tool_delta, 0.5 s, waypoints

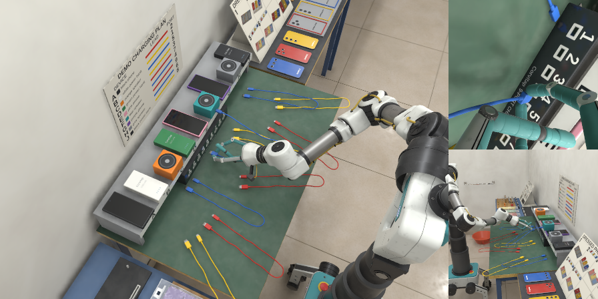R -44 1342 866, -76 55 36, -50 -84 23, 40, tips 0 53 154, 12 4 201, -12 4 201. Base. Camera 1385, -1 83 55, 100 1 0

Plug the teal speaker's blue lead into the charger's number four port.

R503501515500499501485t500500500i486497496m514497496 B500500500
